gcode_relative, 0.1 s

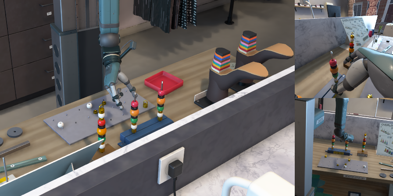R 610 -147 135, 58 33 -74, 50 -87 0, 49, tips 16 3 123, 15 90 126, 6 44 74. Base. Camera 1838 -828 1048, -72 44 -54, 50 86 4

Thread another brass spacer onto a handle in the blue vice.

G91 G1 X-21.0 Y1.3 Z-8.3 A-0.9 B1.4 C0.3 S34.3
M100 (thumb) 1.1 6.4 -8.1
M100 (index) 0.1 -8.3 -11.8
